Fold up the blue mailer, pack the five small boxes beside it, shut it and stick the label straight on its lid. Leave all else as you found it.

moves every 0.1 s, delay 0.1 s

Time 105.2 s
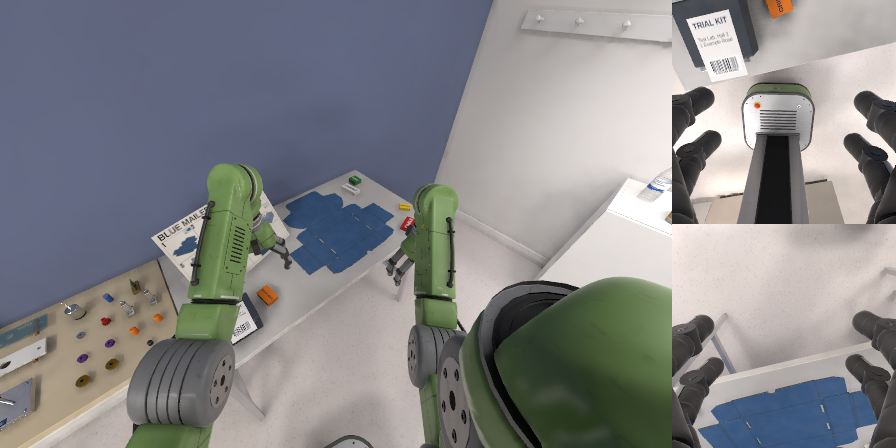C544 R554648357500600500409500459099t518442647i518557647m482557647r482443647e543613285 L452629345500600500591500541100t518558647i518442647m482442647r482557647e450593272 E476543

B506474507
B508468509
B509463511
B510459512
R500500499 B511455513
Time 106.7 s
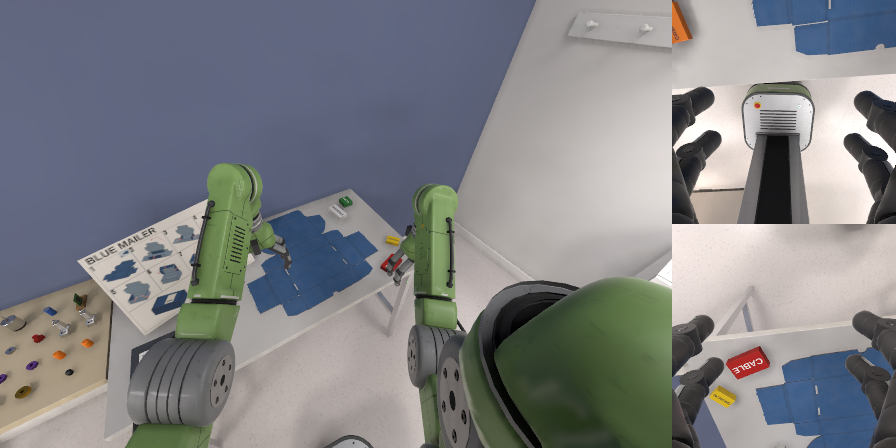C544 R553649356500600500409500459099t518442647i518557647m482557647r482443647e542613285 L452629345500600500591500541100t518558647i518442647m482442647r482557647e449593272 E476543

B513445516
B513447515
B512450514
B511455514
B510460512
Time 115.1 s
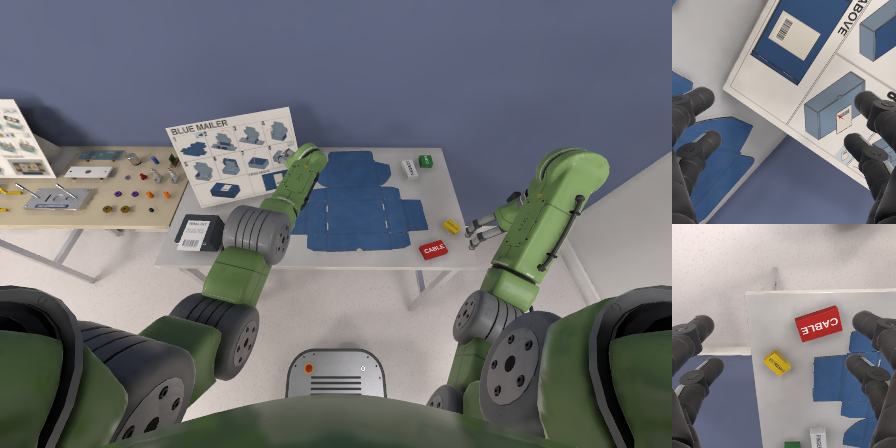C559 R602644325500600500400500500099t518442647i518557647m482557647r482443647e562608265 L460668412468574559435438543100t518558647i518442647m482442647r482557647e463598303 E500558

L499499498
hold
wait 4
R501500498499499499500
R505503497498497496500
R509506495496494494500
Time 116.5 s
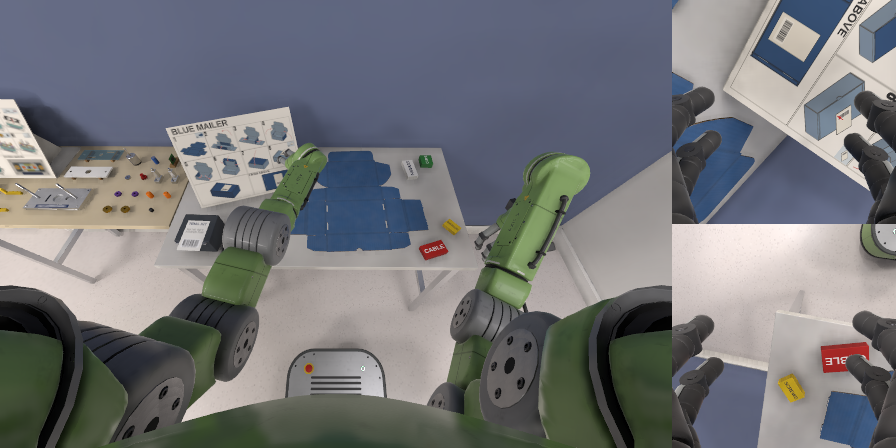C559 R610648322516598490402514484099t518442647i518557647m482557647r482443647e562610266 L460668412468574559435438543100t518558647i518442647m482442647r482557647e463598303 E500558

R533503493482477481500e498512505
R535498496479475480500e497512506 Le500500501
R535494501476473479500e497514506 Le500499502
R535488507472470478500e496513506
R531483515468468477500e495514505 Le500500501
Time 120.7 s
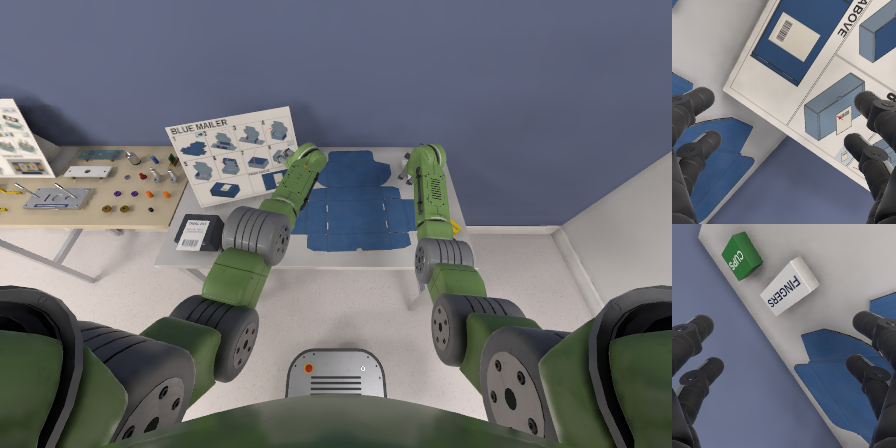C559 R572668417516574565448562441100t518442647i518558647m482558647r482443647e553620299 L460668412468574559435438543100t518558647i518442647m482442647r482557647e463598303 E500558

hold
hold
hold
R499511499e500497502 L499511498e500509503
R499523500e500496503 L499523498e501518504
R499530500 L499530499
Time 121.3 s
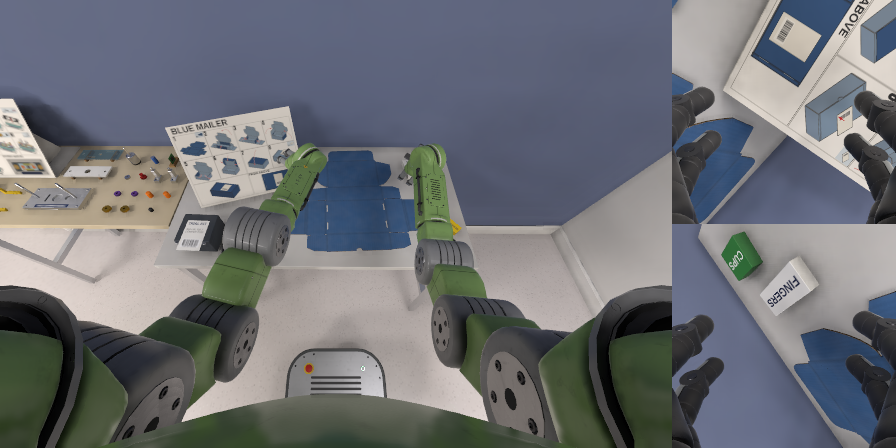C559 R572668417516574565448563442100t518442647i518558647m482558647r482443647e553620299 L460668412468574559435438543100t518558647i518442647m482442647r482557647e463599303 E500558

R499531500 L499531500500501500500
R499527499 L499526499
R499519499 L499519498
R499513498500500500500 L500513497
R499509497 L500510496
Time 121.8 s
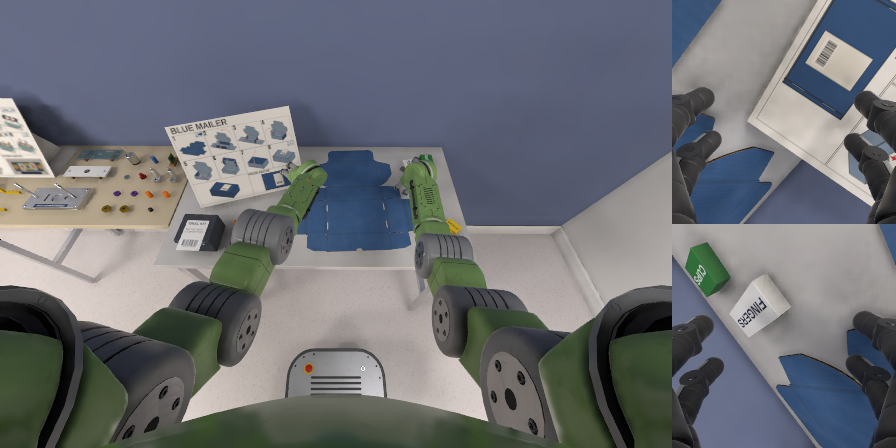C559 R571684417516574565448562441100t518442647i518558647m482558647r482443647e553619301 L460684412468575558435438544100t518558647i518442647m482442647r482557647e464605306 E500558

R496504492e500496504 L503504493e499523490
R492503486499499500500i500502500e496512488 L505504487500502500500e499522489
R488503479498495501500 L500504480498507499500i500496500e491523473
R486503474496491502500i500506499 L493503476497513497500i500493499
R485502471495490502500i500508499 L490503474496515497500i500491499
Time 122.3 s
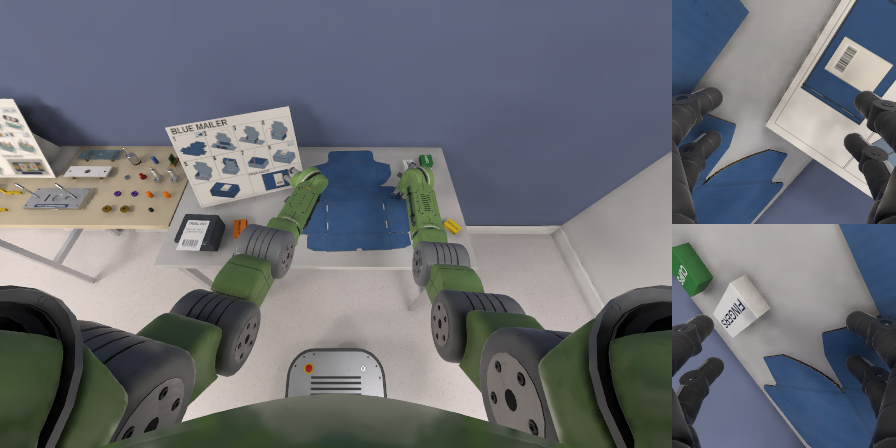C559 R569687414515575565449562440095t518442647i518553647m482558647r482443647e552623297 L462687409470575559436438545094t518558647i518448647m482442647r482557647e462614300 E500558

R485502471496490502500i500509499 L489503475496515497500i500490499
R485503472496489502500i500509499 L490504476496516498500i500490499
R485504473495489502500i500509499e499512481 L491504476496516498500i500490498
R486504473495489501500i500510498e499512483 L492505475496515498500i500489498
R486505472495489501500i500510498 L492505475496515498500i500489498
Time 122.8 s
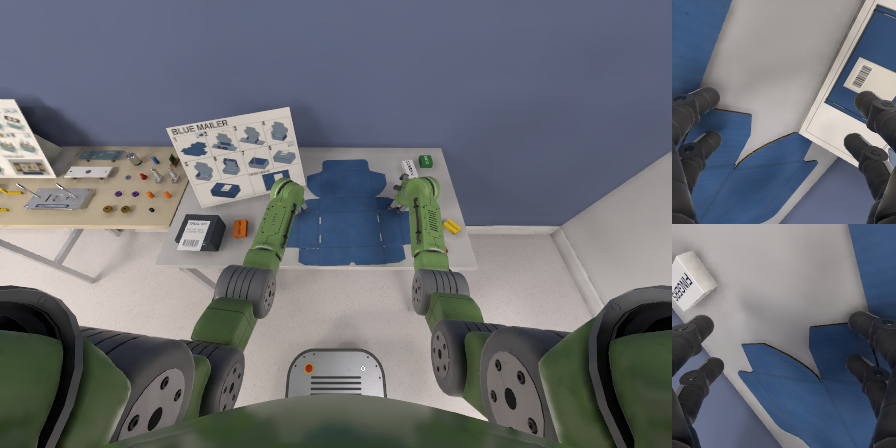C559 R560688399499580559461554426097t518442647i518555647m482558647r482443647e552630285 L458688396492581559450446568097t518558647i518445647m482442647r482557647e454622284 E500558

R485505471495490502500i500511498 L492505475495515499500i500489498
R484505471495490501500i500513498 L492506475495515499500i500489498
R484505472495490501500 L492506475495515499500i500489498
R484505472495489501500i500513498 L493506474495515499500i500488498
R485506472495490501500 L494506474495515499500
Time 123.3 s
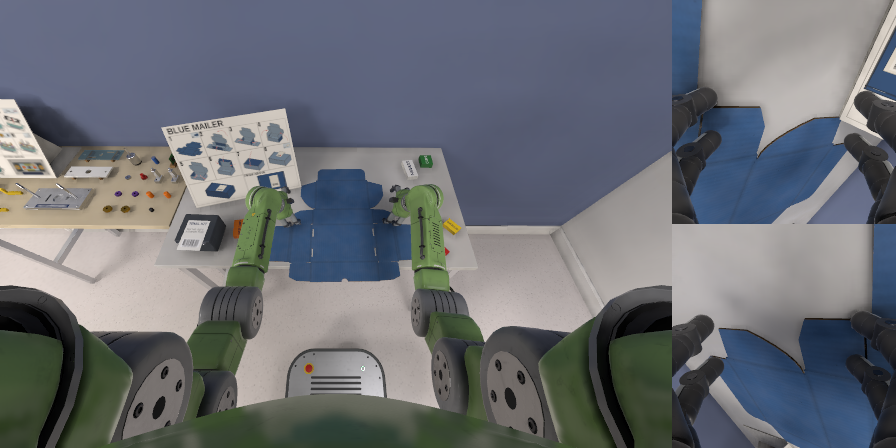C559 R552689384487585551476547415099t518442647i518557647m482558647r482443647e551634276 L454689384510585551469453583098t518558647i518444647m482442647r482557647e448624275 E500558

R485506473495490501500i500511498 L495505475496515499500i500488498
R487506477496492501500 L496505478496512499500i500488498
R490504482497494501500 L496504483497509500500
R496498491498496501500 L496498492498505500500
R502489500 L496490500
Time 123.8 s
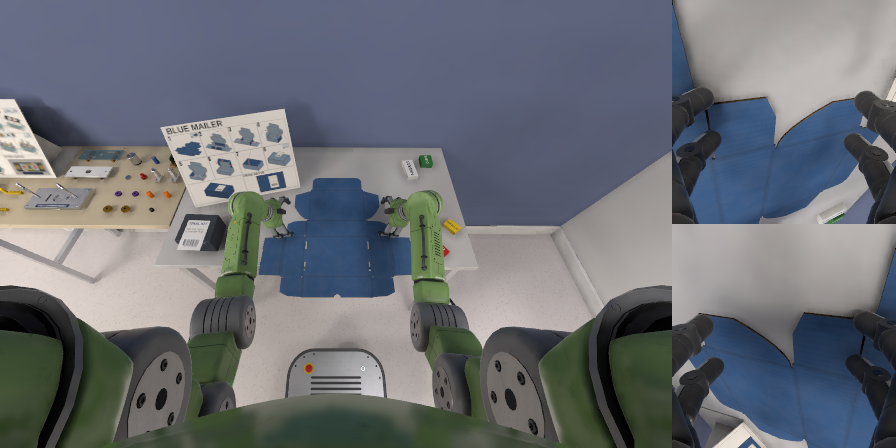C559 R545690373479588542488541409100t518442647i518558647m482558647r482443647e550636270 L452690373521588542488460591100t518558647i518442646m482442647r482557647e446624271 E500558

R504477504i500504499 L496477504i500494499
R503470502i500494501 L497469503i500505501
R501479499i500491502 L499479500i500509502
L500492498i500509502
hold
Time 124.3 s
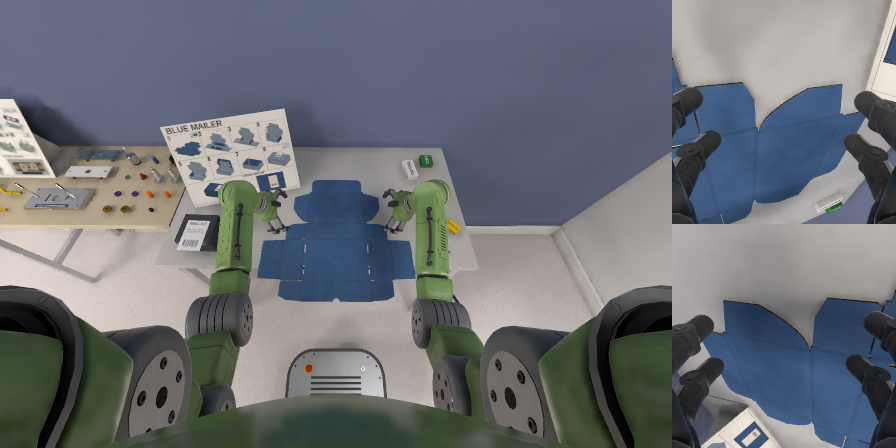C559 R546680373478589541490539409105t518442647i518563646m482558647r482443647e551634271 L450680373522589541490461591106t518558647i518436646m482442647r482557647e445621271 E500558

Ri500498500
R500499500
hold
L500500499
hold
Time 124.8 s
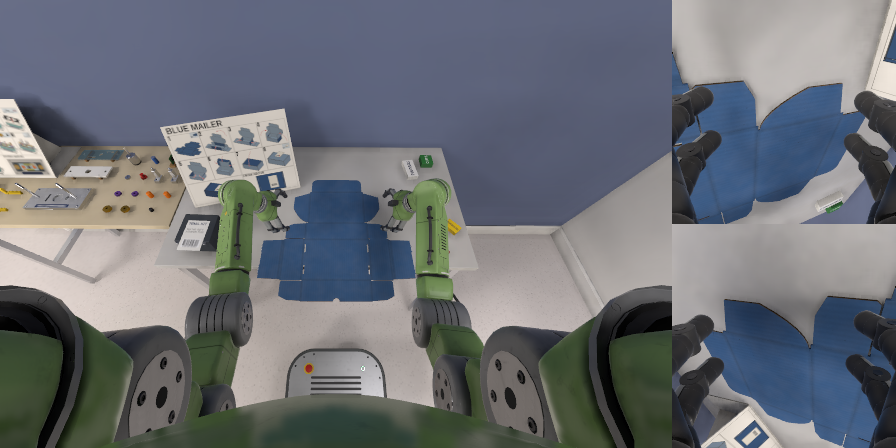C559 R546680373478589540490539409100t518442647i518558647m482558647r482443647e551634271 L450680373522589540490461591101t518558647i518441647m482442647r482557647e446621271 E500558

hold
hold
B496500500
B485500500
B474501501
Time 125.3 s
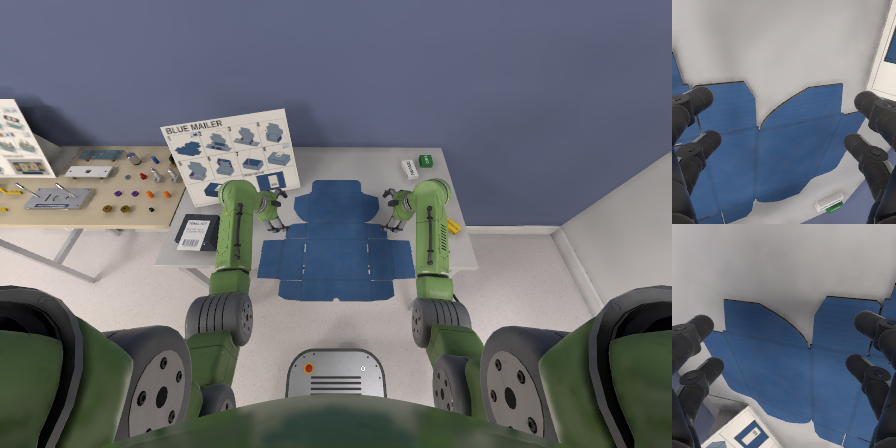C559 R546680373478589540490539409100t518442647i518558647m482558647r482443647e551634271 L450680373522589540490461591101t518558647i518441647m482442647r482557647e445621270 E500558

B472501501
R500496494 B482500501
hold
hold
hold
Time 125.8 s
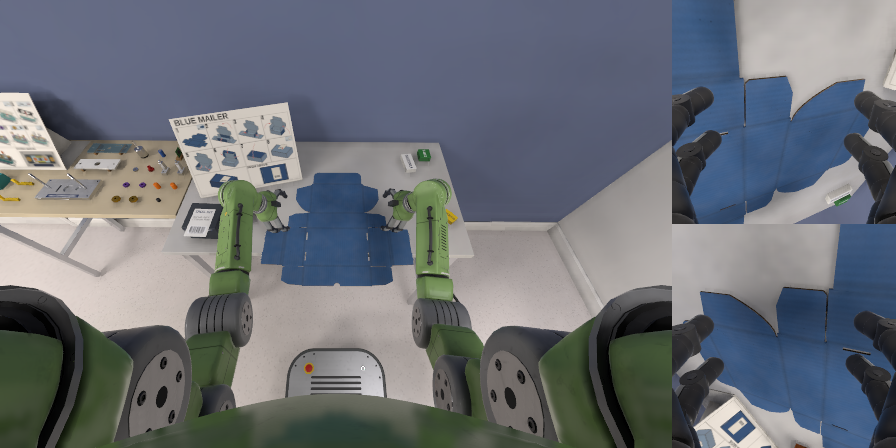C558 R546679375478588542490540409100t518442647i518558647m482558647r482443647e551634276 L450679375522588541490460591101t518558647i518441647m482442647r482557647e446621275 E500558

hold
L500498497
hold
hold
hold
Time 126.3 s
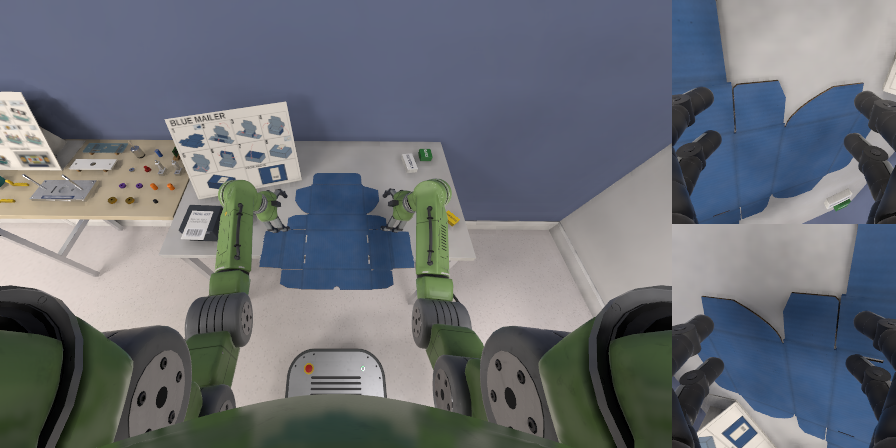C559 R546680372478589540490539408100t518442647i518558647m482558647r482443647e551634269 L450681372522589540490461592101t518558647i518441647m482442647r482557647e446621269 E500558

hold
R499501500i500499500 L501502502t500501500r500501500
R493501487501500498500t500506500i500494500m500495500r500505500 L508502499498500501500t500495500i500505500m500506500r500495500
R486501471503500497500t500511500i500488500m500489500r500511500 L516503495495501503500t500490500i500511500m500511500r500490500
R480501460504500496500t500511500i500488500m500489500r500511500 L524504492493501504500t500489500i500511500m500511500r500489500
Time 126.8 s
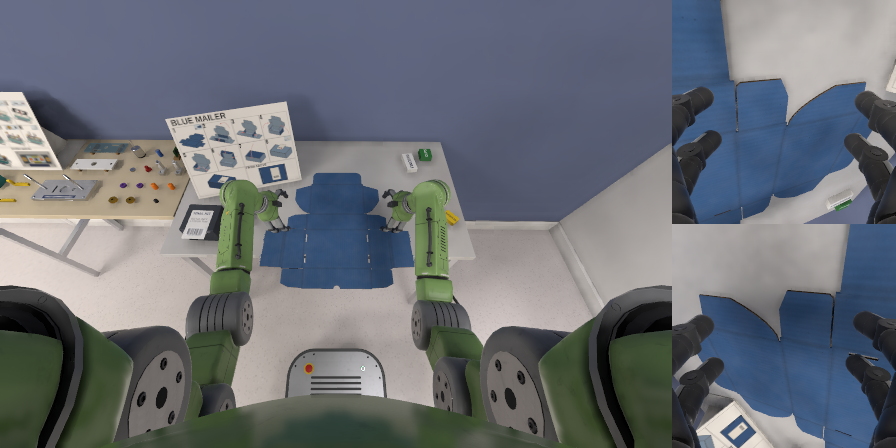C559 R545680370479589541491540409098t518443647i518557646m482557647r482443647e550635268 L452681372522589539490462592100t518558647i518442647m482443647r482557647e446621270 E500558

R477502455504501496500t500508500i500488500m500489500r500511500 L530506492492501505500t500498500i500505500m500505500r500496500
R476503455504501495500i500495500m500495500r500505500 L532508493491501506500t500487500i500522499m500522499r500478499
R477504456503500495500t500504500i500495500m500495500r500505500 L532509495490501505500t500503500i500502500m500502500r500498500
R477505457503500496500t500497500i500499500m500499500r500501500 L532509495490501505500t500501500
R476505457504500496500t500505499i500483498m500484498r500516498 L532509495491501505500t500503500i500492500
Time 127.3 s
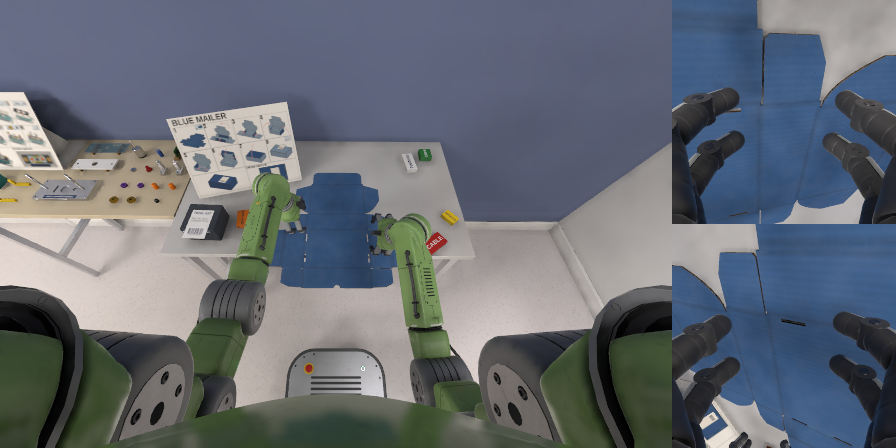C558 R533681349487587548494547412072t518455647i518543646m482544647r482456647e548638243 L467685370513596524495477597066t518543647i518462647m482463647r482538647e452618278 E500558

R476504455504500495500t500500499i500499500m500498500r500502500 L532509493491501505500t500498500
R476503454504500495500t500504500 L532507493491502505500m500498500
R476503455503500496500 L531507494491501505500
R477505457503500496500 L528509495492501505500
R481510464503500496500 L520511496494501503500
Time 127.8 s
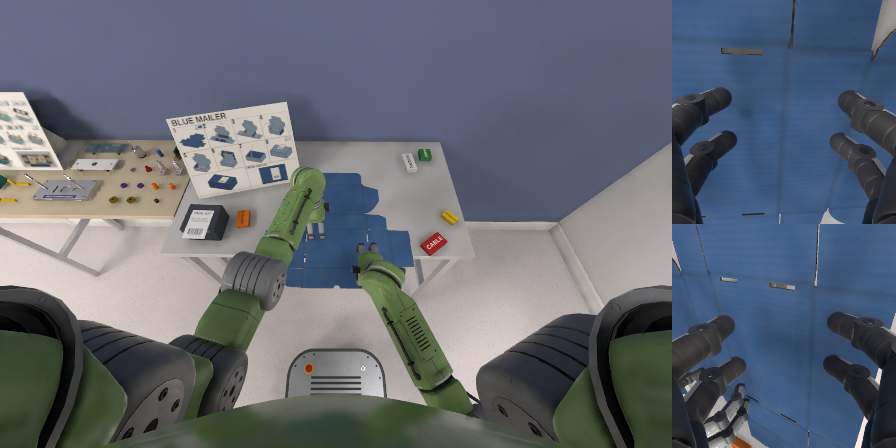C559 R520683325496584554498554416066t518458647i518540646m482540647r482460647e559636223 L484691366504600506499494600076t518546647i518454647m482454647r482546647e462613290 E500558

R485517472502500497500 L512512497496501502500
R490528483 L505512498
R495535494500500500500 L501512499
R498528506 L499511499
R499517516 L499515497r500502500
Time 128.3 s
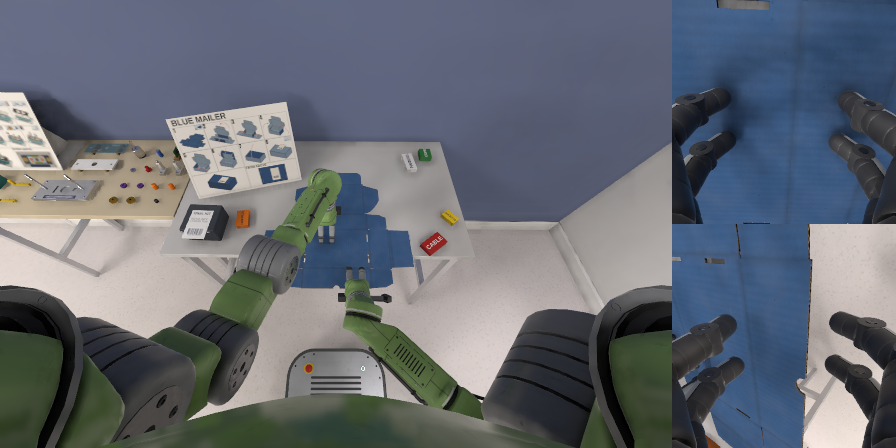C559 R513693312500582557500557418066t518459647i518541646m482540647r482460647e568635223 L490696365500600500500500600076t518546647i518454647m482454647r482545647e466611295 E500558

R500508523
R500502524 L499515496r500503501
R500500516 Li500501501m500501501r500503501
Li500502501m500502501r500504501
hold
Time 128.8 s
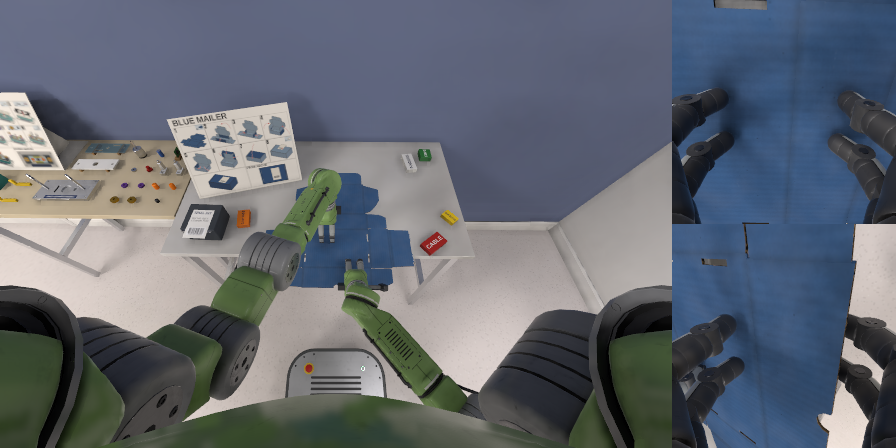C558 R513700323500582557500557418066t518459647i518541646m482541647r482460647e561638228 L491696367500600500500500600077t518546647i518452646m482452646r482544646e467611298 E500558

Li500503501r500505501
L499515496m500503501r500506501
hold
R500501502
R501502503 Lt500500499i500503501r500507501
Li500504502m500503502
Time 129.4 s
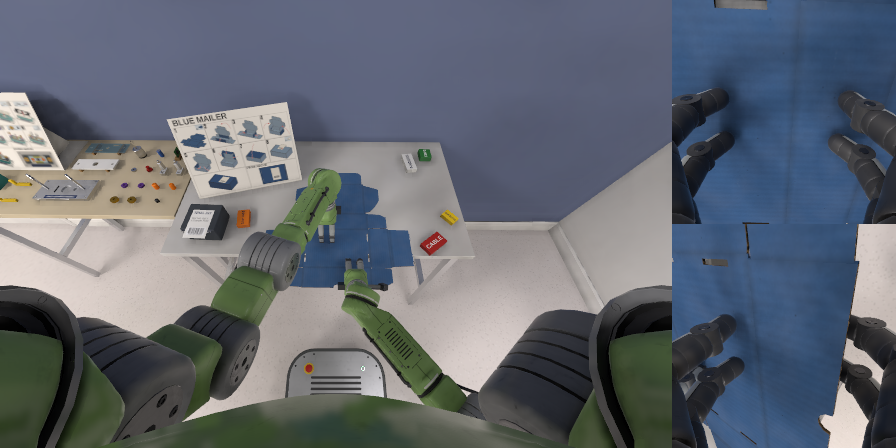C558 R513700323500582557500557418066t518459647i518541646m482541647r482460647e561638228 L491696367500600500500500600077t518546647i518453646m482453646r482544646e467611298 E500558

Lm500504502
R500500502 Lr500508502
hold
R500499502 Lt500500501
R500489501 Lr500508501
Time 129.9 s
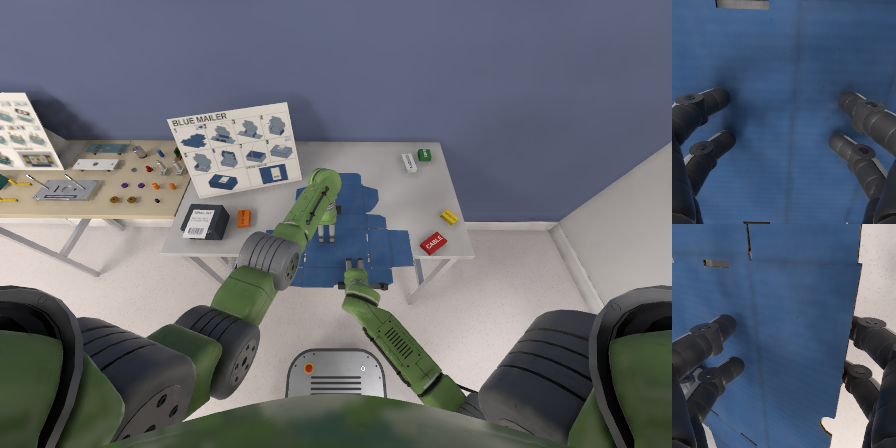C558 R513700324500582557500557418066t518459647i518541646m482541647r482460647e560638228 L491696367500600500500500600077t518546646i518454647m482454647r482545647e467611298 E500558

R500478502 Lr500509501
R500474504 Lm500503500
R500473507 Li500504501
R500473512 Lr500510500
R499474518i500498500
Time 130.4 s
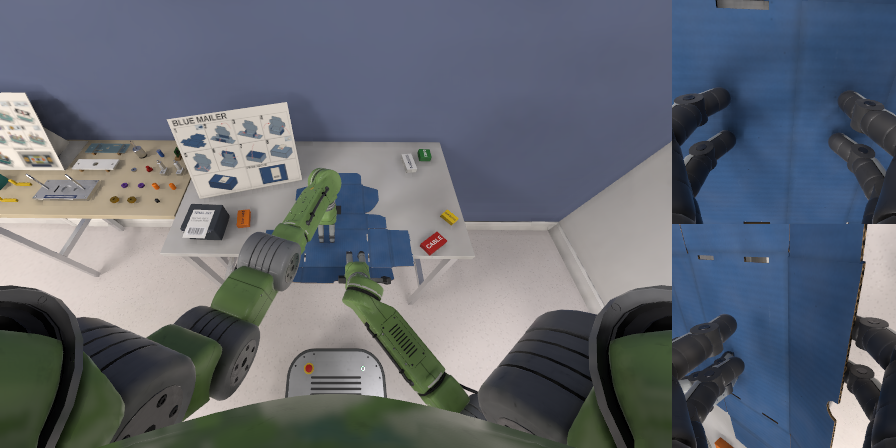C558 R513688325500582558500558418069t518459647i518543647m482543647r482460647e560637228 L491696367500600500500500600076t518546647i518454647m482454647r482545647e467611298 E500558

R499479523i500496500m500496499
R499484527i500494500 Li500503501
R499489530i500493500m500493499 Lr500509500
R498494532i500492499m500492499
R498501531i500491499m500491499
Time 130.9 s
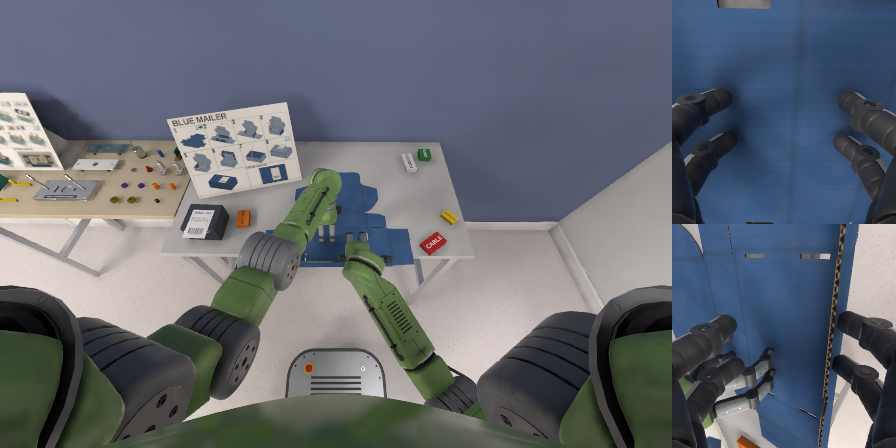C558 R513679337500582557500557418071t518459647i518546647m482545646r482459647e553638235 L491696367500600500500500600075t518546647i518455646m482456646r482549646e467611298 E500558

R499507529i500491499m500491500 Lr500505501
R500511525i500491500m500492500 Li500501502m500500501
R500512520i500492500m500493500 Lr500504501
R500510512m500494500
R499506507 Li500500501m500499501r500502500
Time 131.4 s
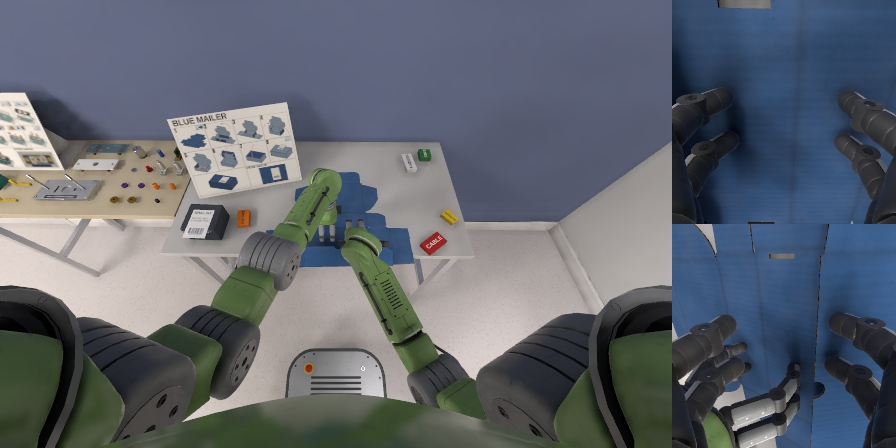C558 R513682348500582557500557418065t518459647i518540646m482540646r482459647e547639245 L491696367500600500500500600075t518546647i518456647m482456647r482550647e467611298 E500558

R499505505m500496501 Li500499501m500497501r500501500
Ri500496501 Lr500499500
R501503504m500497501 L498516497500500500500i500498501m500496501
R510496498i500497501m500497501 Li500497501m500495501r500498501
R520489490m500497501 Lr500497501
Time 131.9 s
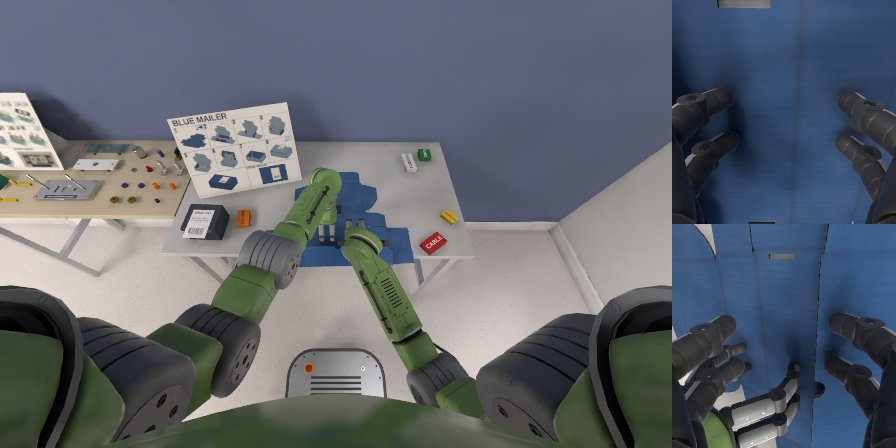C558 R514682349499583556500556417065t518459647i518539647m482539646r482460647e547639246 L491696367500600500500500600075t518546647i518455647m482456647r482550646e467611299 E500558

R528485479
R531484471i500500499m500500501 Lm500497500r500498500
R527488470i500501500
R521492474i500503500m500501500 L498514493
R514498478497500499500i500503500m500501499 L498503493r500497501
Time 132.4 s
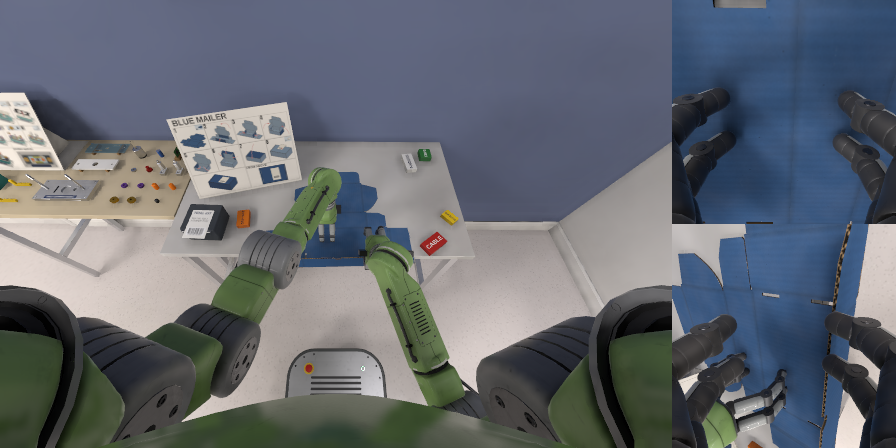C558 R528673336499582557500557418063t518459647i518537647m482538648r482459647e552636230 L491696367500600500500500600077t518546647i518454646m482454647r482548646e467610299 E500558

R510502481495500499500i500503500m500502499 L498493493
R510504478493500500500m500502499e501498488 L496488489m500500499r500495501
R512505472491500500500m500502500 L494487481i500500499m500502500r500498500
R513505468490500499500 L492494468i500501499r500500499
R513504469491500499500 L490500461
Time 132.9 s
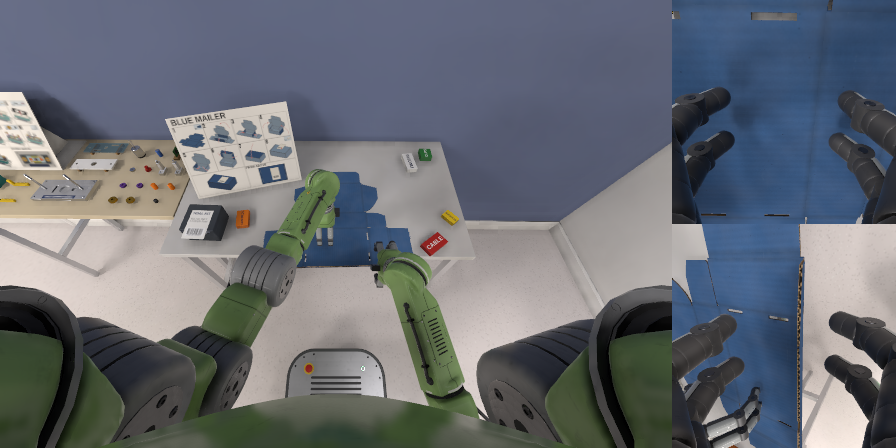C559 R535675321499588547500547412066t518459647i518541647m482540647r482459647e554634219 L489692359500600500500500600077t518546647i518454647m482453646r482545647e465612289 E500558

R513505471491500500500 L491507467r500501500
R513506473490501500500 L494512479
R510505479492501499500 L497516490
R507505486494500499500 L499517497
R504512495 L499513498
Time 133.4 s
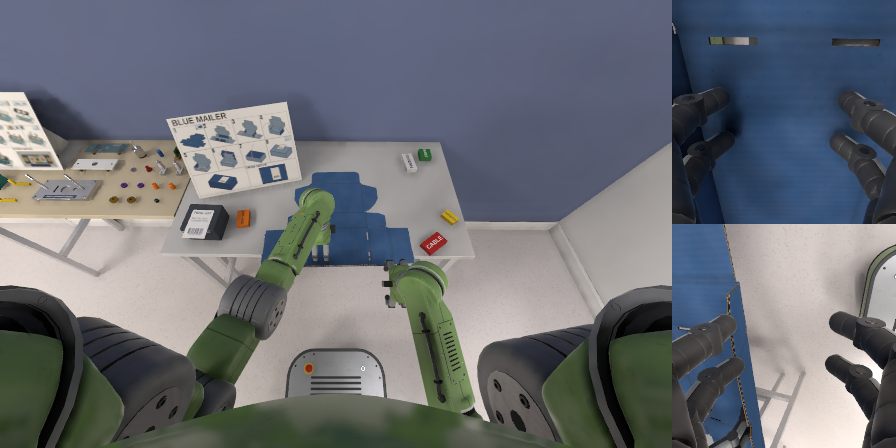C558 R541678308500594533500533406066t518459647i518541647m482541647r482459647e553630212 L486696348500600500500500600077t518546647i518453646m482452646r482545646e461617277 E500558

R501520503 L499513497
R500525509 Lm500503501r500502501
R500528512 Li500502501
R500525511 Li500503501m500504501r500503501
R500519508
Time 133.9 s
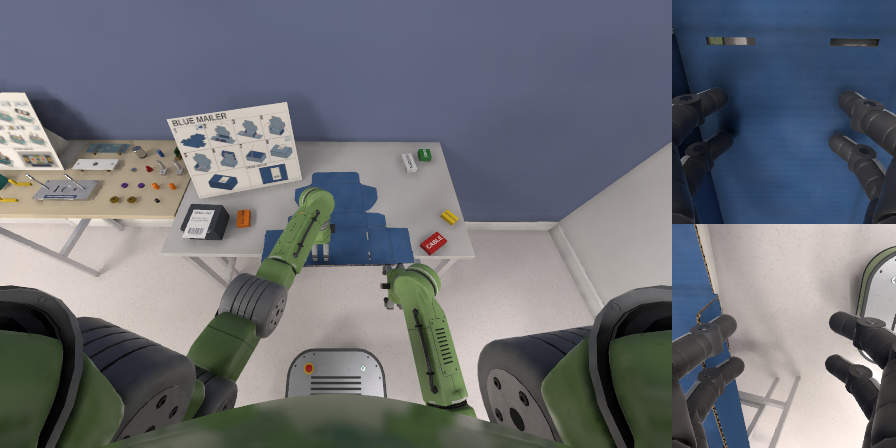C558 R542690310500595531500531405066t518459647i518541647m482541647r482459647e551632215 L486696349500600500500500600078t518546647i518452646m482452646r482544646e461617279 E500558

R500511504 Lm500505501
Li500504502r500504501
Lm500506501
Li500505502r500504501
R499500503t500503500i500497500m500497500r500503500 Lm500506501r500504501
R500497511t500505500i500495500m500495500r500505500
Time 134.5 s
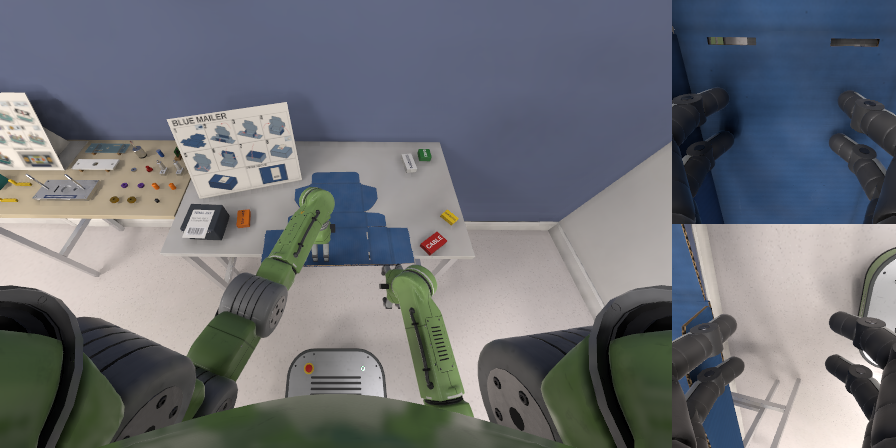C558 R542694312500595531500531405066t518459647i518541647m482541647r482459647e551634216 L486696349500600500500500600077t518546647i518453646m482452647r482545646e461617279 E500558

R500494520500499500500t500505500 Lm500506501r500504501
R500494524499498500500t500505500i500495500m500495500r500505500 Lm500506500r500504501
R499494524t500505500i500495500m500495500r500505500
R497493524t500505500i500495500m500495500r500505500 Li500505501m500507500r500505501
R494493524499499500500t500506500i500495500m500495500r500505500
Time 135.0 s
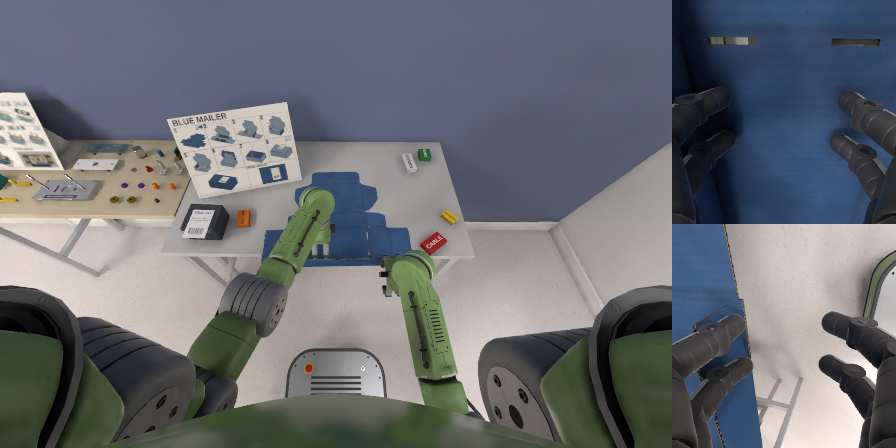C558 R542691319500595531502531405054t518465647i518535647m482535647r482467647e549636226 L486696349500600500500500600077t518546647i518453647m482453647r482545646e461617279 E500558

R491494523t500506500i500495500m500495500r500505500
R488494522499500500500t500506500i500495500m500494500r500504500 Lm500504500
R484495519497500500500t500506500i500494500m500494500r500504501
R482496516496500500500t500506500i500495500m500494500r500504501 Lm500503500
R481498513496500500500t500506500i500495500m500494500r500504501 Lr500506501
